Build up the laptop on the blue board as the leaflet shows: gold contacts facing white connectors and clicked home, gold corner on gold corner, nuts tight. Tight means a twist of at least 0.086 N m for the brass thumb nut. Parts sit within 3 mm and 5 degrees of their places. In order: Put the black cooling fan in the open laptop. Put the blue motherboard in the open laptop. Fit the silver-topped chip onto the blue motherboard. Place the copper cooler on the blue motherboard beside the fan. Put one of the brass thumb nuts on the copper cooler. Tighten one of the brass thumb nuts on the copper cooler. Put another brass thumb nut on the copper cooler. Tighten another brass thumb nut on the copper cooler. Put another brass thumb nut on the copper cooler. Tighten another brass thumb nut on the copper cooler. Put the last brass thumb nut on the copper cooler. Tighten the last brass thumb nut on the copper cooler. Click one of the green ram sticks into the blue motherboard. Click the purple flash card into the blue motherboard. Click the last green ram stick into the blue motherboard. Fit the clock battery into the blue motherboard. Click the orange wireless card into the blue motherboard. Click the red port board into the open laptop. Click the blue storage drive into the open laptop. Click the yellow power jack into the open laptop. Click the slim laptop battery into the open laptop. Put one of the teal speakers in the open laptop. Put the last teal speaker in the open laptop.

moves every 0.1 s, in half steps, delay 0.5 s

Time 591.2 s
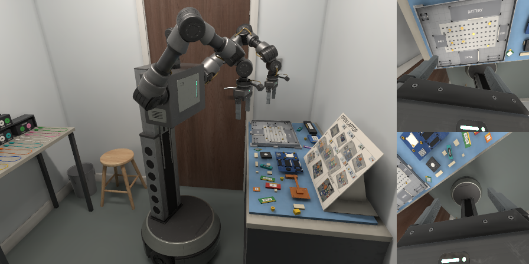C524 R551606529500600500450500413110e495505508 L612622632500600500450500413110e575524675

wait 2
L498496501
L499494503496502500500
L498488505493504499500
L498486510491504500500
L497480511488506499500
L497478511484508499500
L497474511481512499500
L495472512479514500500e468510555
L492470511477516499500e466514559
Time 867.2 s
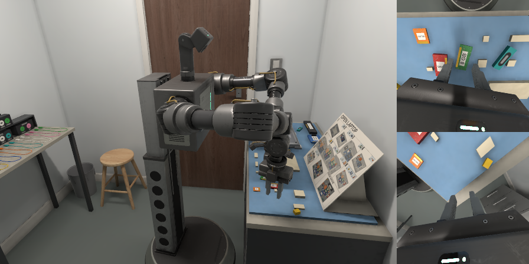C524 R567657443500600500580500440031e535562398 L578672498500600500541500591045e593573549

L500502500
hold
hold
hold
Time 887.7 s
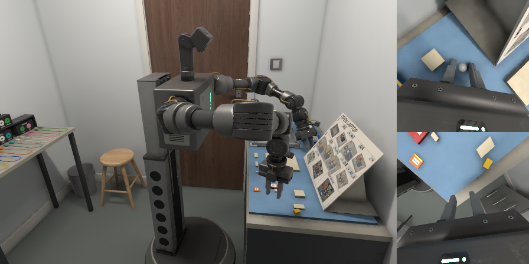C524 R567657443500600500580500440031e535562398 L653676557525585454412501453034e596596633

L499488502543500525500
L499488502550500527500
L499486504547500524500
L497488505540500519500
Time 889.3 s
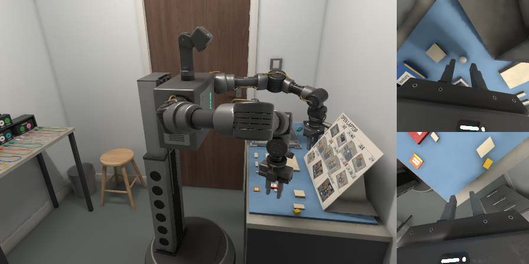C524 R567657443500600500580500440031e535562398 L652670558500600500412500453035e605582592

L500534500498500500500
L501526498
L500514500
L498508500
hold
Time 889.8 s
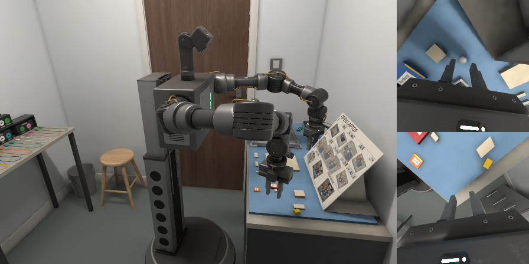C524 R567657443500600500580500440031e535562398 L652672558500600500412500453035e605584592

hold
hold
hold
hold
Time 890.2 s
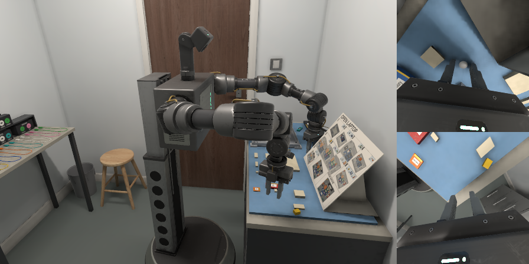C524 R567657443500600500580500440031e535562398 L652676558500600499412500453035e605586592

L500500500500500500482
hold
L500500500
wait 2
L500498500500500500496
hold
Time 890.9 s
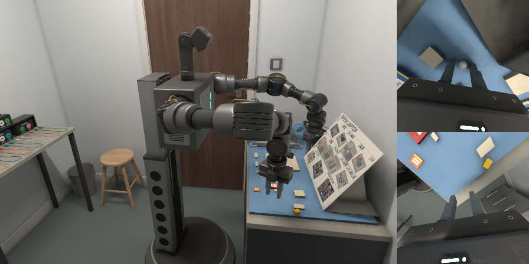C524 R567657443500600500580500440031e535562398 L652677558500600499412500453035e605586591

L500500500
hold
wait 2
L500496500
L500490500
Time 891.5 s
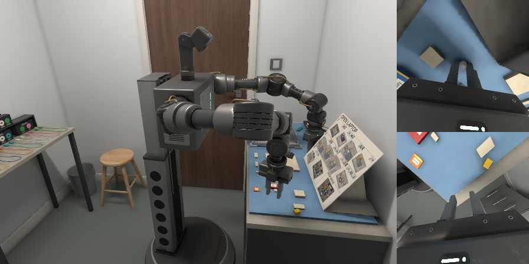C524 R567657443500600500580500440031e535562398 L652677558500600499412500453019e605586591

L500476500
L499462502
L489446513500506500500
L476440527500512500500e496442552
L455452550500522500500e490438587
L435474569500528502500e483456609
L421492583500534502500e476472621
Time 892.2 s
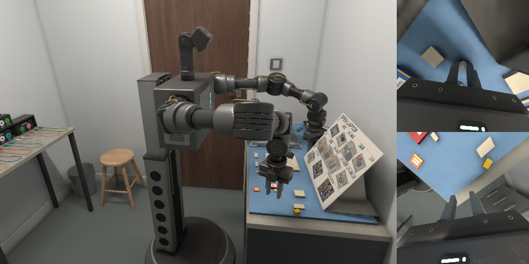C524 R567657443500600500580500440031e535562398 L652674558500600499412500453019e605584592

L417500588500538502500
L417502590500540502500
L415502589500538502500
L416502588500538500500
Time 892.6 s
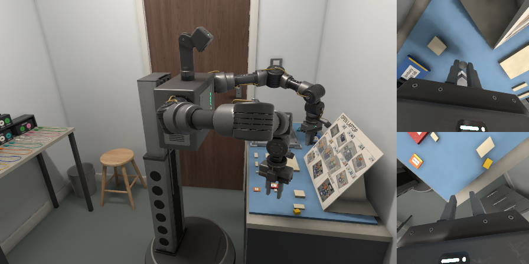C524 R567657443500600500580500440031e535562398 L646664564501600500407500463019e603573608

L419504583500536500500
L430506575500532502500
L443506561500526502500
L462512540500518502500e473502540
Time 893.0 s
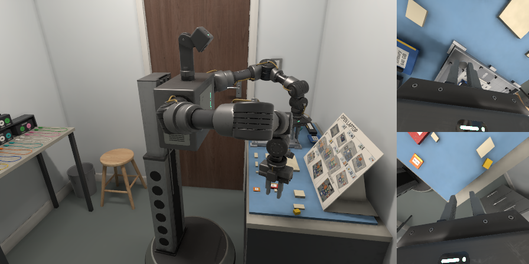C524 R567657443500600500580500440031e535562398 L630664582500600500401500488019e596571631

L477516524500510500500
L492518508500504500500
L499514502500502500500
L500508500
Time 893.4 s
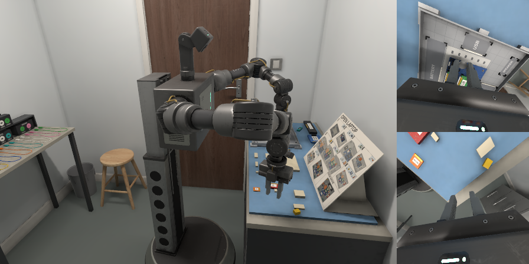C524 R567657443500600500580500440031e535562398 L615665598500600500401500511019e587572648

hold
hold
hold
hold
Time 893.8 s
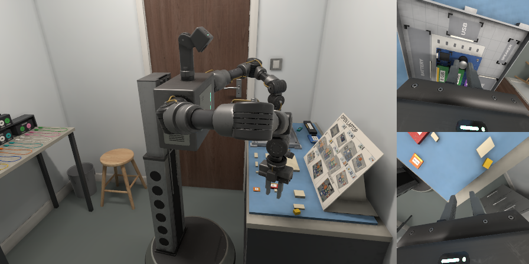C524 R567657443500600500580500440031e535562398 L611668602500600500402500518019e585573651

L500508500
L500514500
L500516500
L500512500
L500508498
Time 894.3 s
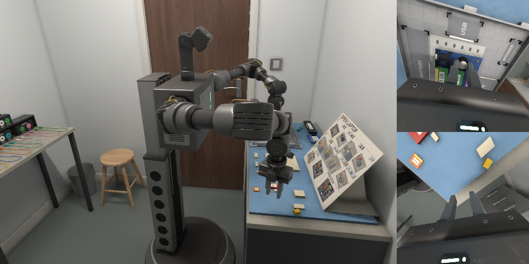C524 R567657443500600500580500440031e535562398 L610668602500600500402500518019e585573651

L500506500
hold
hold
hold
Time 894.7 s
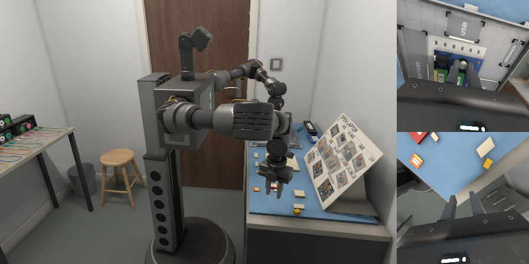C524 R567657443500600500580500440031e535562398 L611671602500600500402500518019e585575651

hold
hold
L500500500
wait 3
L500500500500500500510
L500500500500500500507
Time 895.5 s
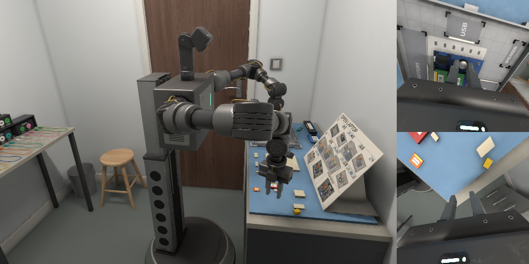C524 R567657443500600500580500440031e535562398 L610671602500600500402500518019e586575651

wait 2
L500498500
L500492500
L500488500
hold
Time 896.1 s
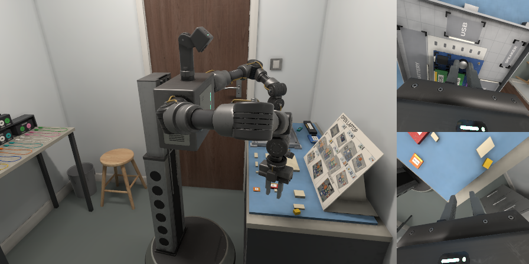C524 R567657443500600500580500440031e535562398 L610671602500600500402500518025e586575651

hold
hold
L500500500502500500487
hold
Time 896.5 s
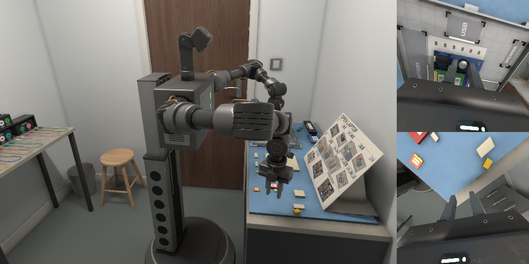C524 R567657443500600500580500440031e535562398 L611670602500600500402500518026e585574651

hold
hold
L500502500
L500506500
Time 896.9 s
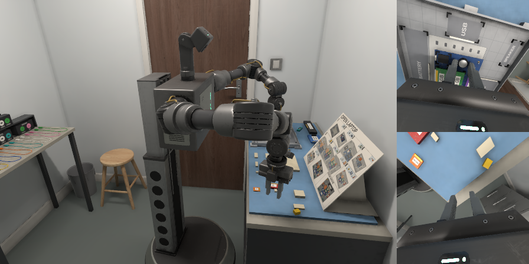C524 R567657443500600500580500440031e535562398 L611670602500600500402500518026e585574651

L500510500
L500514500
L500520500
L500526500
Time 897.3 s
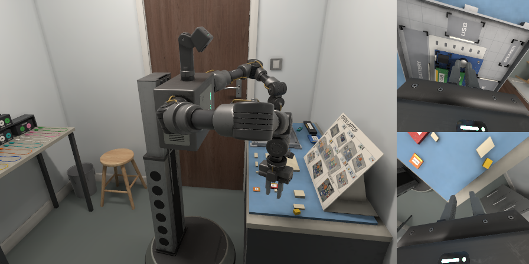C524 R567657443500600500580500440031e535562398 L611670602500600500402500518013e586574650

L500530500
hold
L499526502
L499514502499500502500
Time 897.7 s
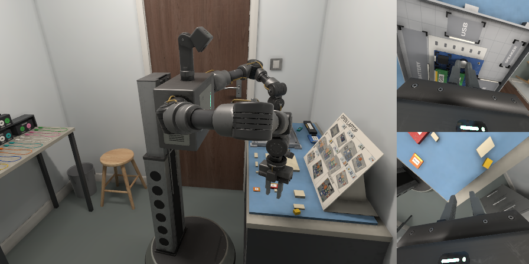C524 R567657443500600500580500440031e535562398 L611671602500600501402500518013e586575650

L499500502
L498486500
L500476500
L500478498
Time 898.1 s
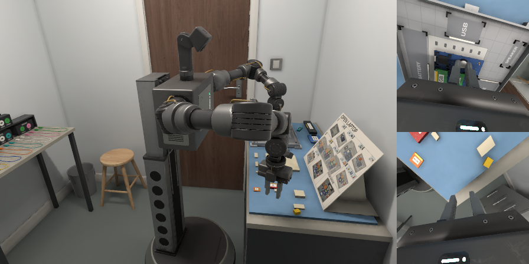C524 R567657443501600500580499440031e535562398 L611671602501600501402501518013e586575650

hold
L500498500
hold
L500500500500500500532
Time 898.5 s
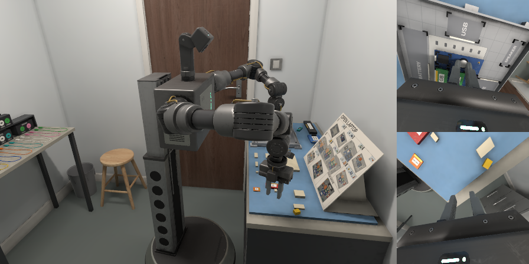C524 R568657443500600500580500440031e535562398 L611669602500600500402500518013e585574651

L497490497
L495478489
L488476468
L480482445500498500500e523482466
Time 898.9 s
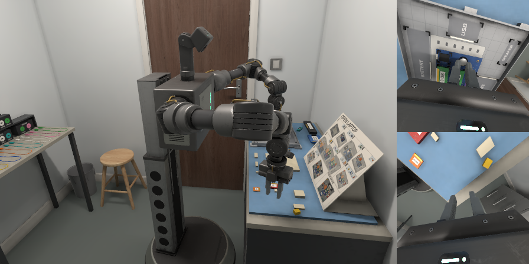C524 R567657443500600500580500440031e535562398 L611667602500600500402500518013e585574651

L470490421500496500500e536484444
L464494404500494500500e544486426
L458498395500494500500e547492414
L458500395500494500500e545496407
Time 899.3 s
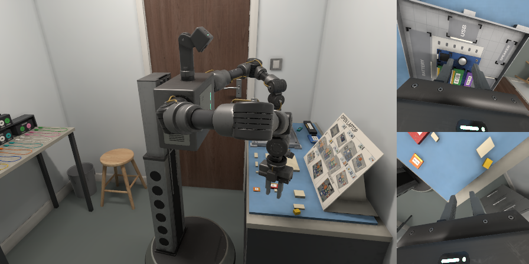C524 R567657443500600500580500440031e535562398 L610664600500600500402500518045e586572650

L457500393500494500500e543494399
L460502394
L459500393500496500500
L457500393499494502500
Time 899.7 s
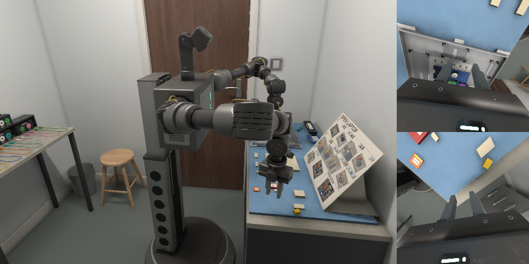C524 R567657443500600500580500440031e535562398 L603663582501600500401500515045e594569636

L457500393498494500500
L460500394498494500500e509498385
L461500400500496500500
L465498408500496500500
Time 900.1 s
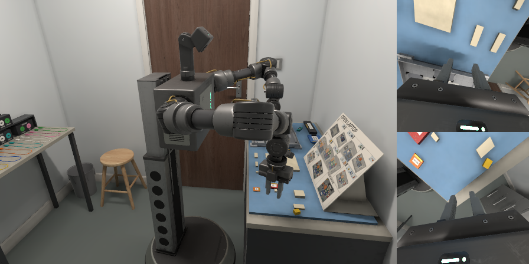C524 R567657443500600500580500440031e535562398 L595663561501600501401501511045e601569615

L471498425500496500500
L479500446
L486500466498498500500
L491500482
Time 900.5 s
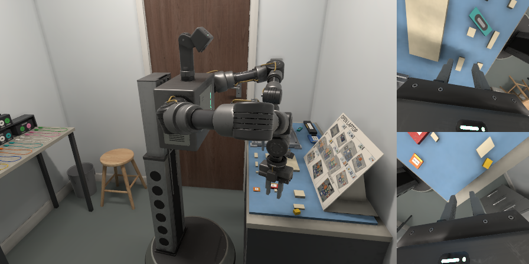C524 R567657443500600500580500440031e535562398 L587663540500600501400500507045e604569592

L498500492
hold
L500500500
hold
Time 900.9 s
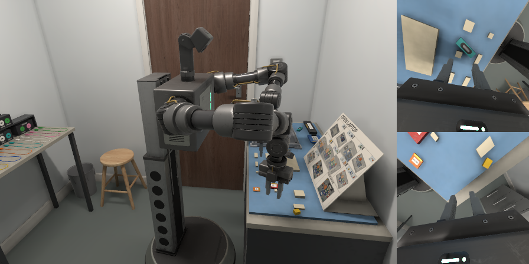C524 R567657443500600500580500440031e535562398 L582663528500600501400500505045e603569579

hold
B500500497
B500500484
B500500466
R497500497 L499500496 B500500451
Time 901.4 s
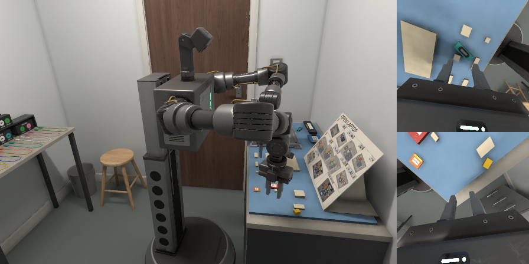C524 R567657443500600500580500440031e535562398 L581663527500600500400500505045e603570578

B500500446
R497500497 B500500452
B500500469
hold
R505498507 L503500507
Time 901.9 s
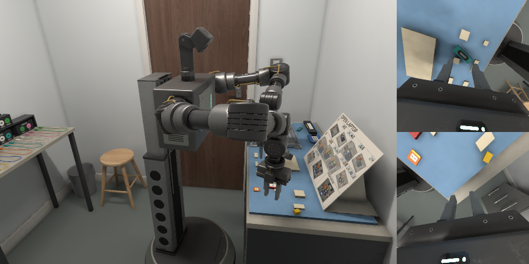C524 R562657438500600500576500435031e524562394 L581663521500600500401500511045e606570568

hold
hold
hold
L492500486e493490484
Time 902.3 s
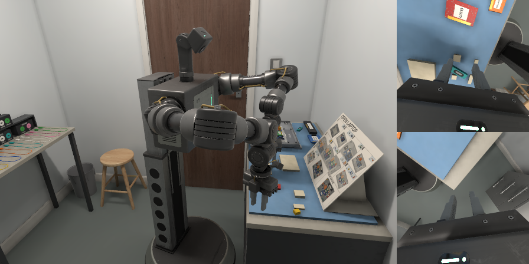C524 R549657428500600500568500427031e510562390 L578663508500600500403500522045e608570555

L483500472500498500500e481478462
L471502454e472482442
L459502437500496500500e468496431
L452502421500496500500e460506419
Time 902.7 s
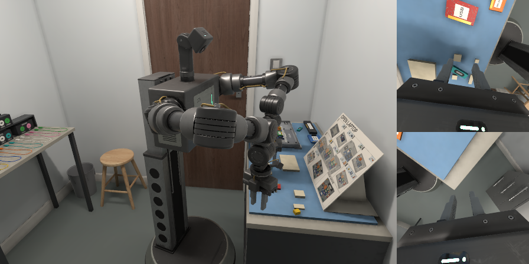C524 R550657428500600500568500427031e510562390 L578663509500600500403500522045e608570555

L446504412500494500500e454508415
L449506418500494500500
L454508426
L466508443
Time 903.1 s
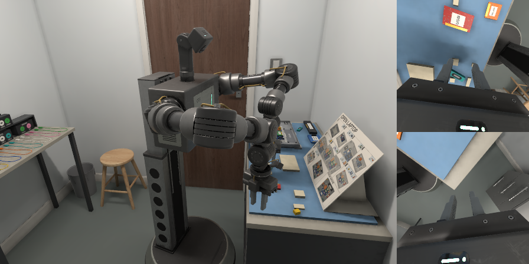C524 R550657428500600500568500427031e510562390 L574663502500600500402500521045e603567546

L476512460498498501500
L487510480
L495510493
L500506500
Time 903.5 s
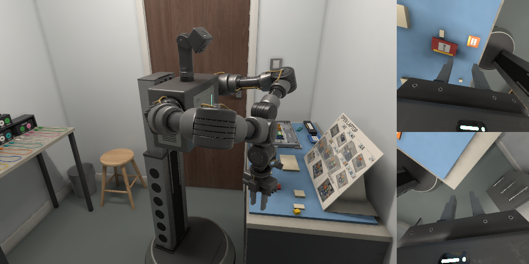C524 R550657428500600500568500427031e510562390 L565664488500600501402500518045e596568533

hold
hold
hold
hold
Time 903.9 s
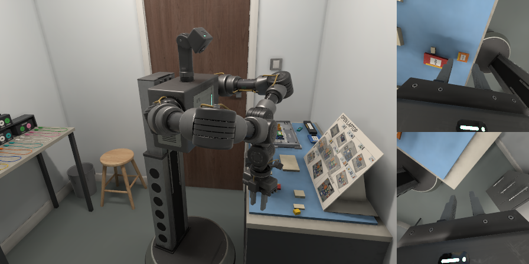C524 R550657428500600500568500427031e510562390 L560666479500600500401500516045e590572525

L500514500
L501528502
L501540502500498500500
L501538502
L500532500
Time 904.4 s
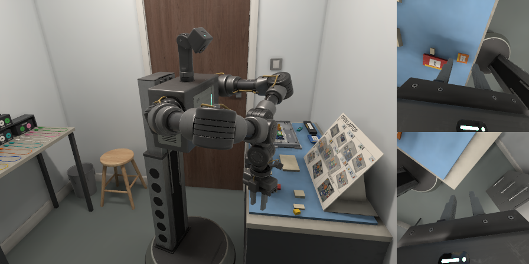C524 R550657428500600500568500427031e510562390 L560667479500600500401500516045e591572525

L500520500
L500512500
hold
hold
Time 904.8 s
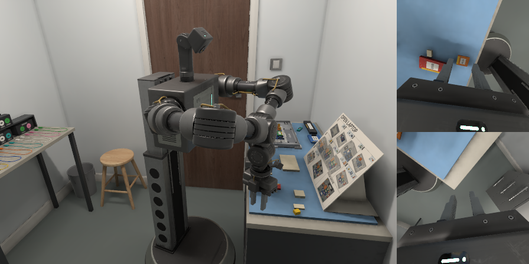C524 R550657428500600500568500427031e510562390 L560674479500600500401500516045e591577524

hold
hold
hold
hold
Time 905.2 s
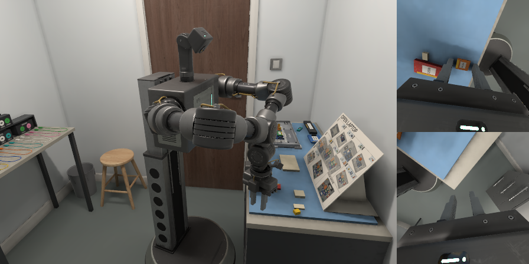C524 R550657428500600500568500427031e510562390 L560677479500600500401500516045e591580524

L501500502500500500480
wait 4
L500500500500500500494
hold
hold
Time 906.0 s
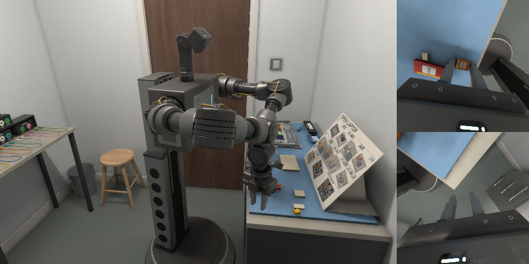C524 R550657428500600500568500427031e510562390 L560677479500600500401500516029e591579524

L499496498
L497490499
L500476500
L502462504e501464506
L508446518
L516442537
L533454564
L546474589
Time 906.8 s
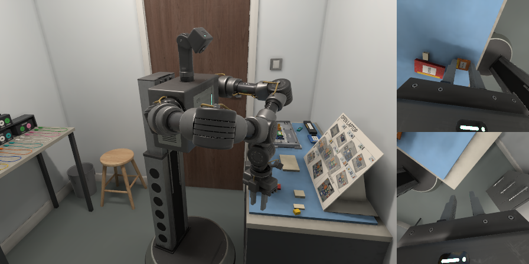C524 R550657428500600500568500427031e510562390 L560676479500600500401500516029e591579524

L553490606
L554498607e552490599
L554502607e548490604
L553502606e542492606
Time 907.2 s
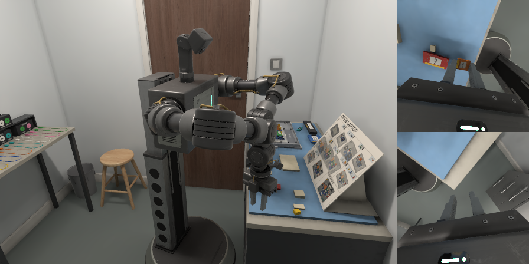C524 R550657428500600500568500427031e510563390 L562665483500600500401500516029e595569531

L555502609502502499500
L554502607
L555502609
L554500607500500500500
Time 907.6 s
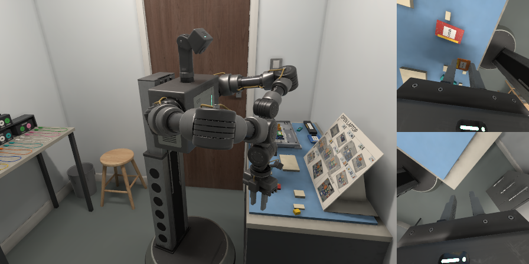C524 R550657428500600500568500427031e510563390 L571663501500600499401500516029e604568546

L554500607e504498629
L553500606e495498629
L554502607e486502628
L554502607e479506632
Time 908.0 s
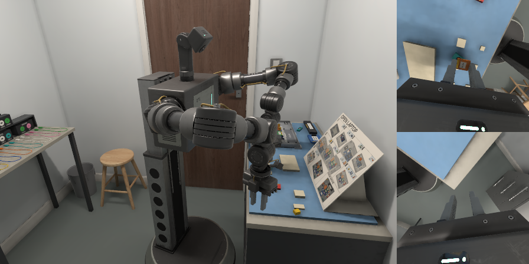C524 R550657428500600500568500427031e510562390 L583664525500600500401500517029e612567574

L554502607e471508622
L554500607e464508621
L554500607500502500500e457510611
L554500607
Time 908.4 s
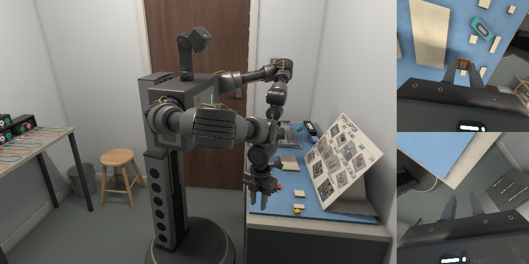C524 R550657428500600500568500427031e510562390 L593664543500600500401500517029e613567594

L556502607
L553502606
L550502598
L543502584
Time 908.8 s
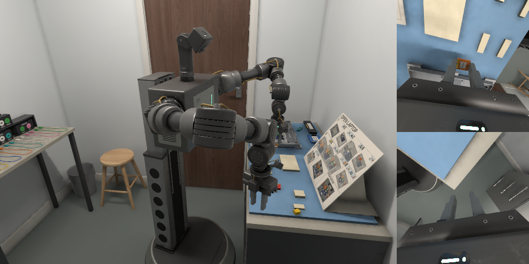C524 R550657428500600500568500427031e510562390 L605664567500600499401500517029e605569625

L531508561
L520514539
L510516518
L502514505
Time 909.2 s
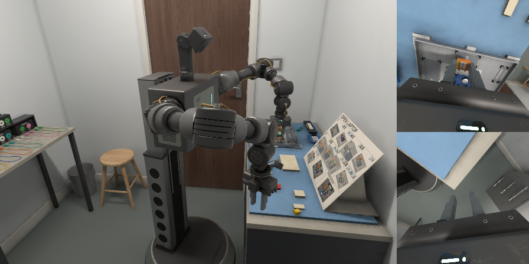C524 R550657428500600500568500427031e510562390 L616664589499600499402499517029e595573643

L500508500
hold
hold
hold
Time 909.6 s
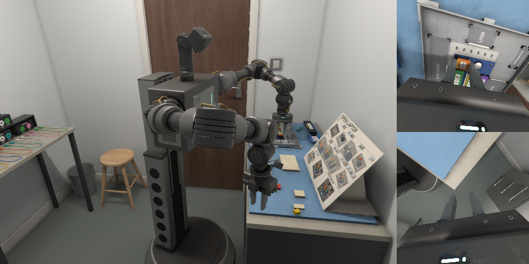C524 R550657428500600500568500427031e510562390 L622666600499600499402500517029e592575648

hold
hold
L500506500e501492497
L500514500e504498494
L500516500
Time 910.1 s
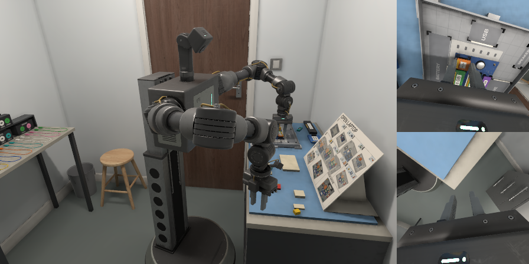C524 R550657428500600500568500427031e510562390 L622668600500600500402500517029e592576648

L500512500
L500508500
L500504500
hold
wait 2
